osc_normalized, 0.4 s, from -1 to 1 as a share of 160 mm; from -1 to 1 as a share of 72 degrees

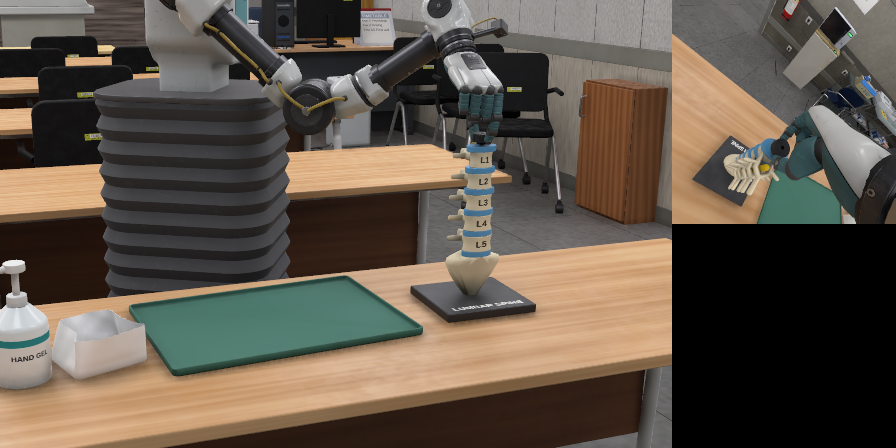R 576 -306 309, 1 0 -100, 56 -83 0, 13, tips 15 27 124, 16 66 125, 7 44 64, -9 41 57, -22 41 52. Base. Camera 599 -1902 575, -16 95 -26, 99 17 1

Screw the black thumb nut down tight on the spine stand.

[-0.001, 0.000, 0.002, 0.003, 0.001, -0.462, 1.00, -0.006, -0.017, 0.007, -0.004, 0.014, 0.003, 0.000, 0.000, 0.000, -0.005, 0.010, -0.009, 0.000, 0.000, 0.000, 0.000, 0.000, 0.000]
